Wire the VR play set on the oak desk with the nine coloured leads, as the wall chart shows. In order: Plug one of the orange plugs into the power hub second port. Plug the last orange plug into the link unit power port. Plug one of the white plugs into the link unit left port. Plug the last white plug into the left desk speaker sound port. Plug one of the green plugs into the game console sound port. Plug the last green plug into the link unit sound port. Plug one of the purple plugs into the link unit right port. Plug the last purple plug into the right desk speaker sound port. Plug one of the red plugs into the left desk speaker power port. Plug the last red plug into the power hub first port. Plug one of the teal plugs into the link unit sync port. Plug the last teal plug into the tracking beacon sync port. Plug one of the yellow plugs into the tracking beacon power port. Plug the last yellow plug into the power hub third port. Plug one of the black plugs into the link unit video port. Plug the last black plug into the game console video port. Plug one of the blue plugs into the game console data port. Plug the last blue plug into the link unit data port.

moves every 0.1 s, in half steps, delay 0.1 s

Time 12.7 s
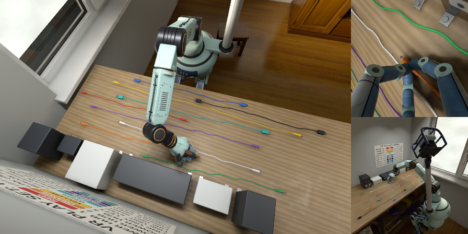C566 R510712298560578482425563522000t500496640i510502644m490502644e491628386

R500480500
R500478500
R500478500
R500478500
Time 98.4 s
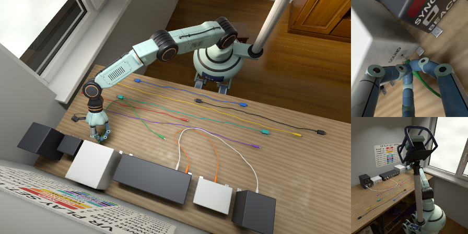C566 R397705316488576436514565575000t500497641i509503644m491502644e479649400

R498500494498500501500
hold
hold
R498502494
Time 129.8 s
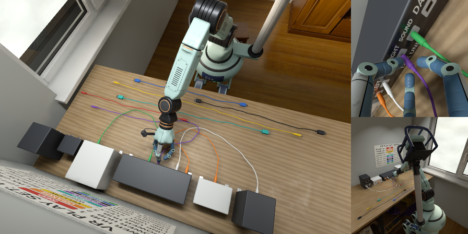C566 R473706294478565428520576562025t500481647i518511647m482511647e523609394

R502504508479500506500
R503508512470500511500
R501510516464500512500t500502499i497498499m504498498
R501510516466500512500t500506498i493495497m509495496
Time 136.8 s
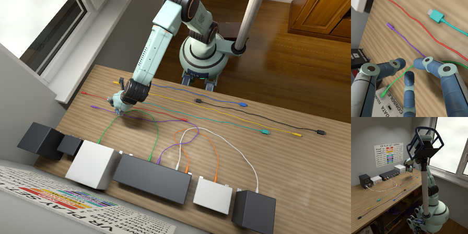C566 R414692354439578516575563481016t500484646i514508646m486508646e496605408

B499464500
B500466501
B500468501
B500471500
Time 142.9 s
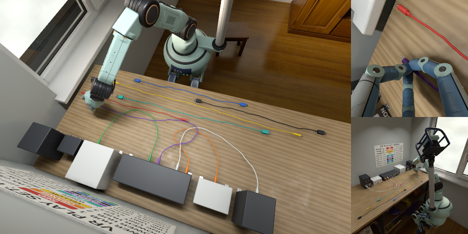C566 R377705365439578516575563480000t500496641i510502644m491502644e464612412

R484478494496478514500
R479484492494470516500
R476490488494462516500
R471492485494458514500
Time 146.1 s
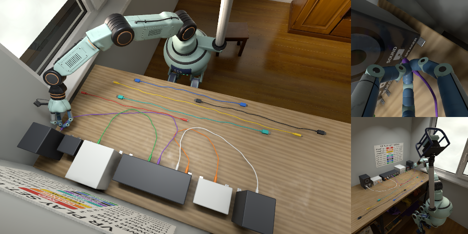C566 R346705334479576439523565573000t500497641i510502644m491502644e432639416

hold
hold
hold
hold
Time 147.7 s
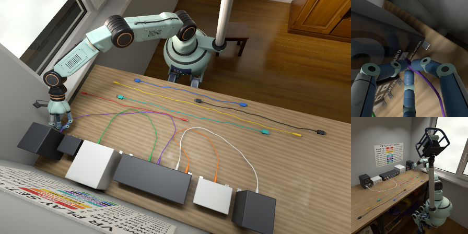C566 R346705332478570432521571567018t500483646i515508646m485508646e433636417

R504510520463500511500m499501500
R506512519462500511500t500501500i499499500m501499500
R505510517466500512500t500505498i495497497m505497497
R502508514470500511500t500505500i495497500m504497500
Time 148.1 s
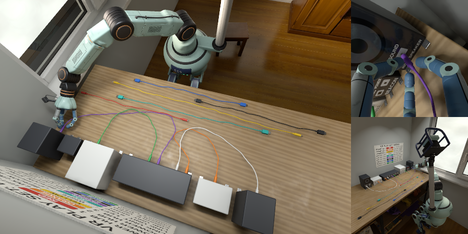C566 R348707336474548417515588546023t500481646i517510647m483510647e432634420

R500504508481500506500
Ri498499501m502499501
Rt500505498i494496497m506497497
Rt500511495i486492492m514492492
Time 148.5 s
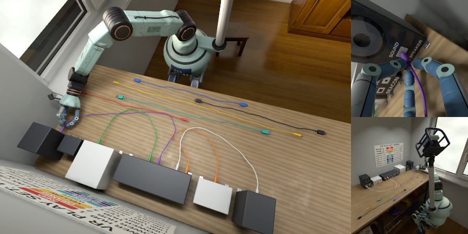C566 R348707337472538412512593536013t500486646i512507647m487507646e431635421

Rt500504501i496498501m503498501
Ri500500502
R500500500t500501502i504503502m496504502
Rt500504500
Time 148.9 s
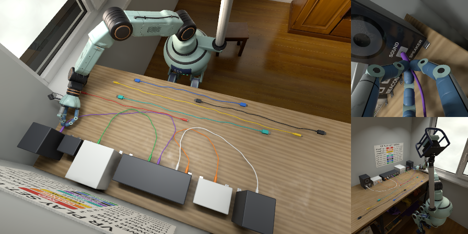C566 R348707337472538412512593536004t500491647i509505646m490505647e431635421

Rt500505500m497502500
Rt500505500
Rt500502500i498500500m501499500
Rt500505496i492496496m507496496
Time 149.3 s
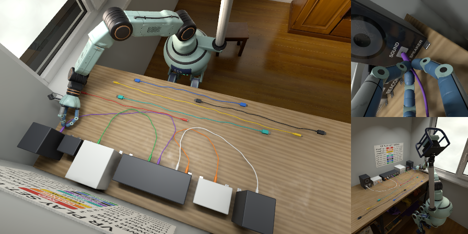C566 R348707337472538412512593536005t500496647i512506647m487507646e431635421

Rt500505496i491495496m508495496
Rt500505497
hold
hold
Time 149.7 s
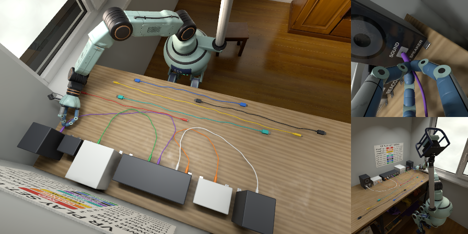C566 R348707337472538412512593536000t500497646i508505646m491505645e431635421

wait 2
R499498498501500502500
R496494495
R497494490
R498498486
R497500484
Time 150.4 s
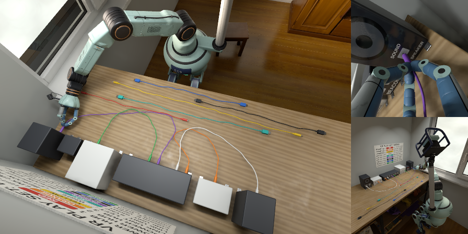C566 R347706336472538412511593536000t500499645i507505646m492505645e431635421

R497500484
R499500488i494496497m505498498
R499500488i494497497m505498498
hold
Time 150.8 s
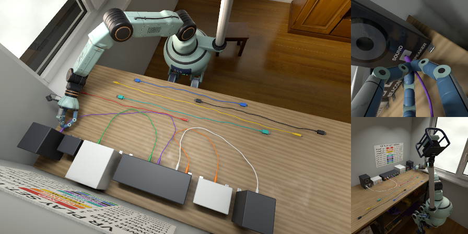C566 R347706334472538412511593536000t500498645i509505646m491506645e431636420

hold
hold
R499506496
R499510498t500498499i495497497m504498498
R500512500t500495500i499499499m500501500
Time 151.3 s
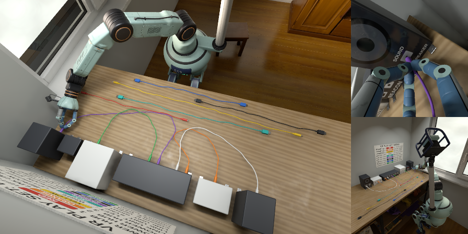C566 R347706334472538412511593536000t500497645i509505646m490505645e431636420

R498510501t500489501i506504500m493505501
R498508499t500486501i512509501m488510501
R500506500t500487501i513510501m487510501
R502500508t500493501i505504501m495504501
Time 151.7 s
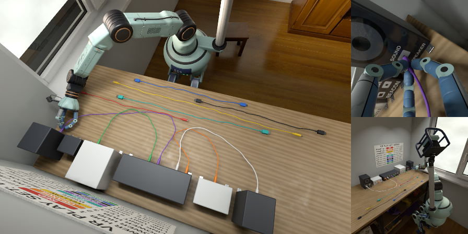C566 R347707334472538412511593536020t500484646i516509646m482510646e431637420

R504498513t500501501i497498501m503498501
R504500515t500503500i497498500m503498500
R504500515i496497500m504497500
R503500510i499499500
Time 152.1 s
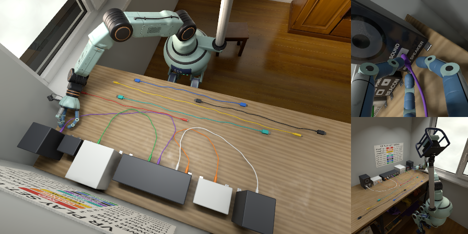C566 R348707337472538412511593536023t500483647i517510647m481511647e431635421

Rt500505498i494497498m506497498
Rt500501500i498499500m503498500
Rt500504499i495497498m505497498
Rt500498501i501500501m500500501
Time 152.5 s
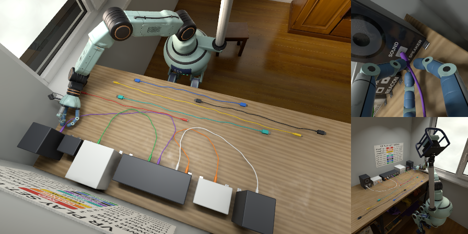C566 R348707337472538412511593536015t500485646i513508646m485508646e431635421

hold
Ri502501501
Rt500503500i498499500m503498500
R500500500498498501500t500506497i492496496m508496496
Rt500504500i496498500m504498500
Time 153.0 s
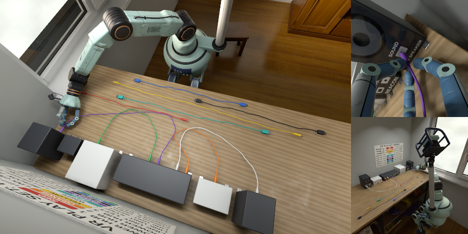C566 R348707337472537411511593536010t500487646i511506646m489507646e431635421

Rt500503501i497499501m503498501
Ri499499502
Rt500504500i497498500m504498500
Rt500505500i495497500m505497500
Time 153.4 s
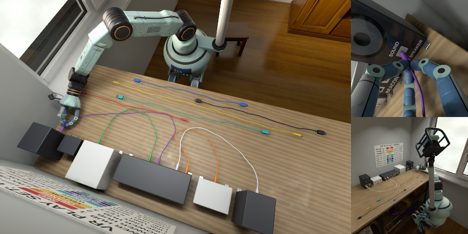C566 R348707337473537411510593535004t500491647i509505647m491505647e431635421

Rt500505500m505497500
Rt500500499i494497499m506497499
Rt500503498i495497497m505497497
Rt500508496i489494494m511494494
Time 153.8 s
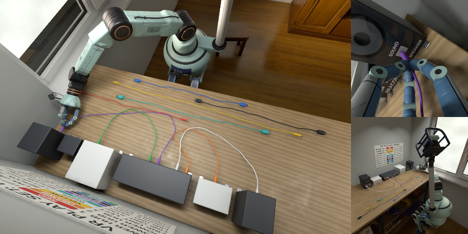C566 R348707338473537411510593535001t500492647i508503648m492504648e431635421

hold
hold
R499498496
R498496492
R497496488
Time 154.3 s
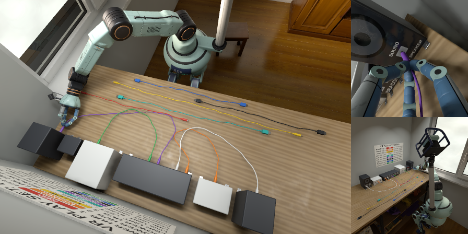C566 R348707338472537411511593535000t500494647i507504648m492505648e431635421

R497496484
R498498480
R500498477
R499500475499500498500
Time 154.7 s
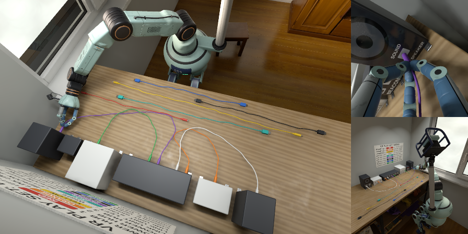C566 R347706336472537411511593536000t500495646i507504648m493505648e431635421

R497500476m510493494
hold
hold
hold
R501500487t500503498i492494495m508493495
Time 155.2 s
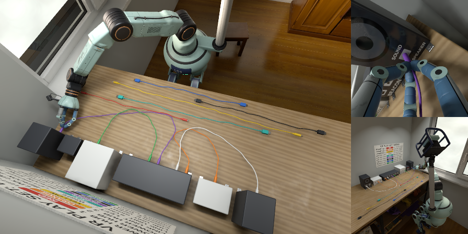C566 R347706335472538412512593536000t500496646i507505648m493506648e431636420

R502502493t500496500i499498497m501497497
R501502496t500488501i507503499m493502499
R501500498t500486501i509505499m491504499
R502496501t500489501i509505500m490504500
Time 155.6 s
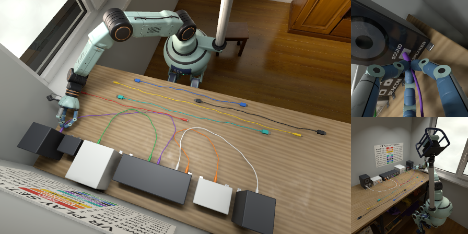C566 R348706335473537411511593536012t500485646i512507646m488507646e431635420

R505490509m494503500
R510476522501496502500i502501500m498501500
R523464535502492501500
R543458542507482502500
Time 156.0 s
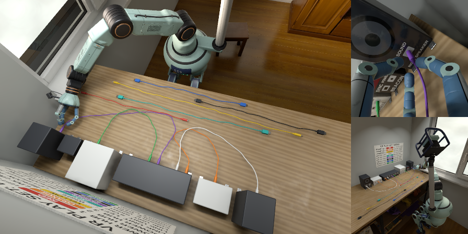C566 R350701340475538411510593536024t500480647i517510646m483510646e433630423

R565456544510468505500
R588464537514460506500
R606474528516456506500t500503500i498498501m503499501
R616482519516452506500t500506497i494496497m506497497
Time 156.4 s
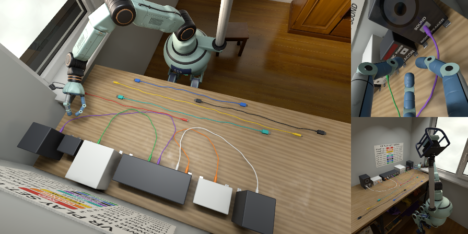C566 R369694348496545411495589545022t500481647i517510647m483510646e440618428

R620488513516450506500t500502500i498499500m502499500
R619492509516452506500t500507497i492495496m507495496
R621492509517452508500t500498501i502501501m498501501
R621494507517452508500t500504499i495497498m505497498
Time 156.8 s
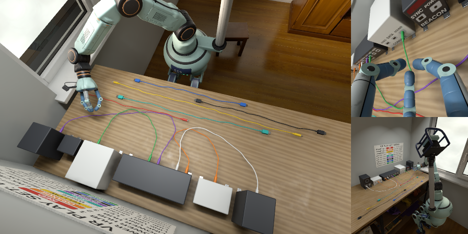C566 R395692350522556420473582550010t500487645i511506644m489506644e449610428

R624494506516450506500t500497502i504502502m497502502
R621494507516450506500i503502502
R621494509516450506500t500497501
R621494507516452506500m498501501
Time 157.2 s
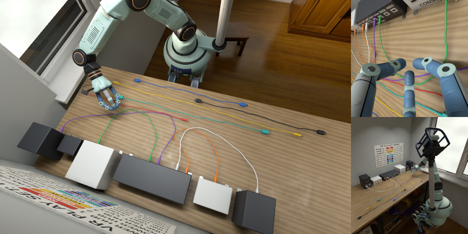C566 R422691353544566439451574546016t500484647i514508646m487508646e459604427

R620494505517452508500
R623494506517452508500
R619494507516454506500
R612498505514460504500
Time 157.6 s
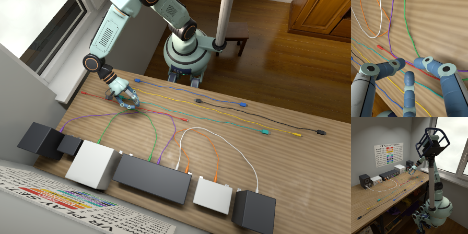C566 R448690355556575465433566534017t500484646i515508647m486508646e470600426

R599500505512466505500
R576506505507480502500
R557510504
R532508503
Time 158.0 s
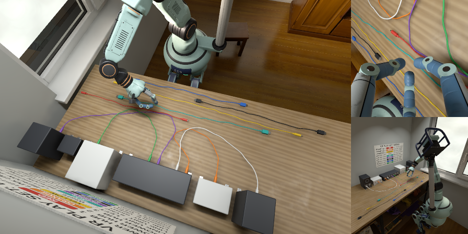C566 R466692356559578478427563527017t500484646i515508647m486508646e476597426

R511504501500500500500
hold
hold
B500501500
B500505500
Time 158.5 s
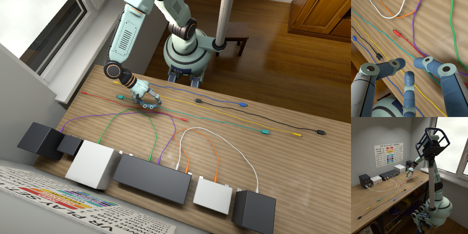C566 R467692356559578478427563527017t500484646i515508647m486508646e477597427

B500512500
B501521500
B501527500
B501530500
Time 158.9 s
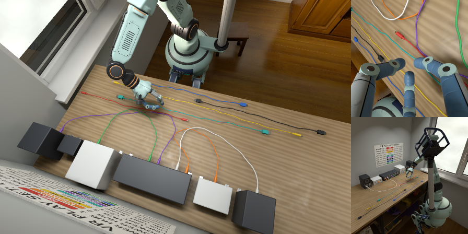C566 R473692354559577478427563527017t500484646i515508647m486508646e484597424

B501529500
B501525500
B501518500
B501510500
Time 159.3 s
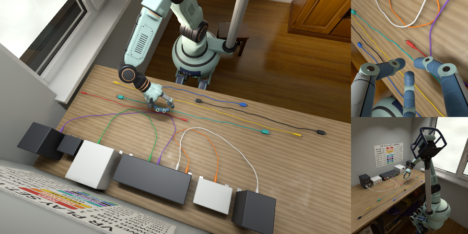C566 R484692350559578478427563527017t500484646i515508647m486508646e495597420

hold
hold
hold
hold
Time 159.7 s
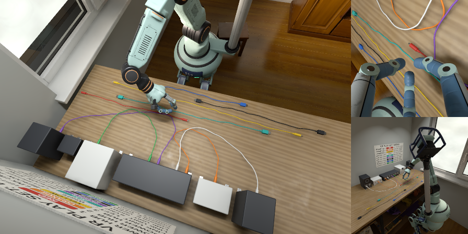C566 R485692350559578478427563527017t500484646i515508647m486508646e495597420

hold
hold
R500528500
R501556498
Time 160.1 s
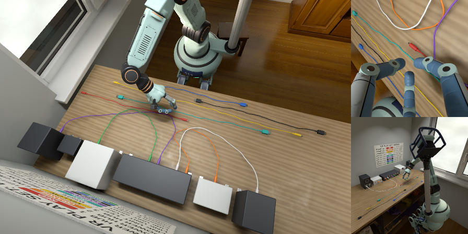C566 R485693350559578478427563527017t500484646i515508647m486508646e495598419

R501564496
R501558498
R502536499
hold
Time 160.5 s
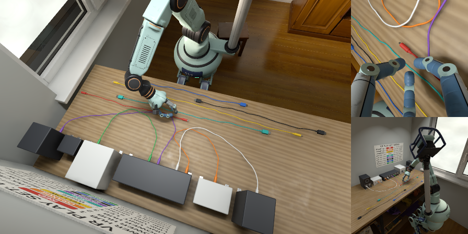C566 R486705349559577478427563527017t500484646i515508647m486508646e491602414

hold
hold
hold
R511502495
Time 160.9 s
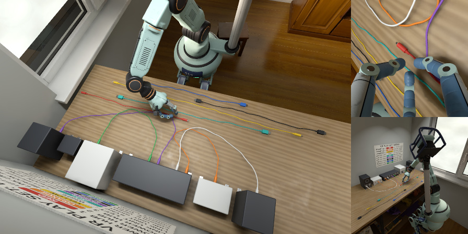C566 R486706349559578478427563527017t500484646i515508647m486508646e491602414

R524504489502498499500
R535506486502496501500
R537510485501496502500
R536514488500496500500
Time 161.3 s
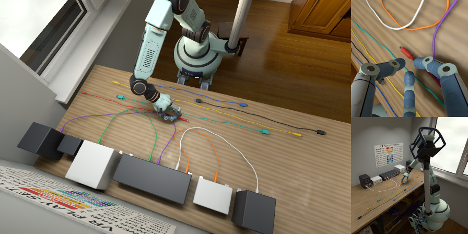C566 R493707346559578480426562526017t500484646i515508647m486508646e493602413

R530520489
R523522491
R513522496
R508520498
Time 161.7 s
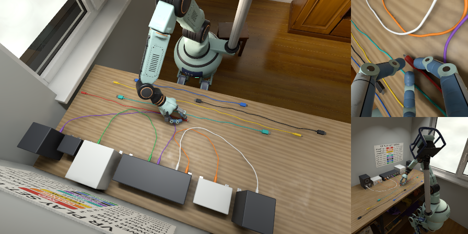C566 R498712344560578481426563525017t500484646i515508647m486508646e494603410

R504514499
R500508500
hold
hold
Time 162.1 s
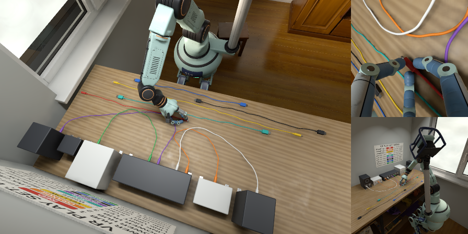C566 R498714344560578481426563525016t500484646i514507646m486507646e494604409

hold
R500502500i500502500
Ri499502500m500501500
R500504500t500504498i494498498m505498498
Rt500510496i487494494m512494494
Rt500515493i481491489m518490489
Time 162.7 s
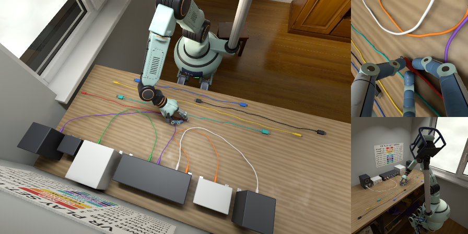C566 R498714344560578481426563525009t500488645i511505645m488505645e493604409

Rt500512494i483492489m518491489
Rt500493504i503504503m498504503
Rt500496502i498502500m502503500
Rt500505498i487496493m513496493
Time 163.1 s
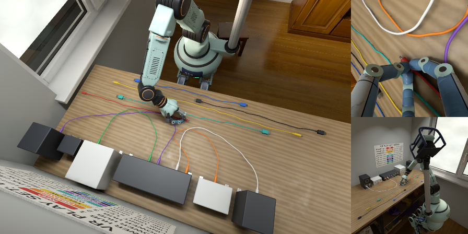C566 R498714344560578481426563525007t500489645i511503645m489503645e493604409

Rt500510495i485494491m515495491
R500496500i485494492m515495492
R500492500t500507496i485494491
R500492500t500507496i484494490m516494491
